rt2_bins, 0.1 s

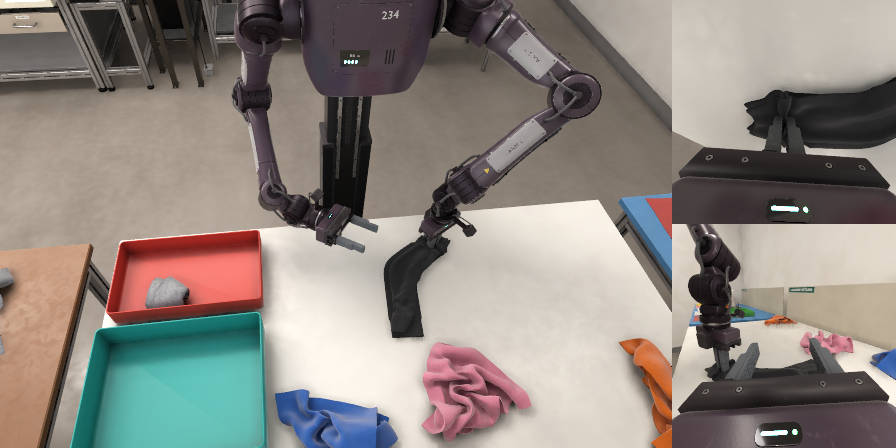R 358 -13 973, 57 82 5, 81 -57 14, 72. L 300 205 837, -1 0 -100, 51 -86 0, 6. Base. Camera 991 -198 1873, -60 10 -79, 13 99 3

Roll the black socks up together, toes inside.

0 128 128 128 128 128 128 87 128 126 134 128 128 130 244 128 128 128
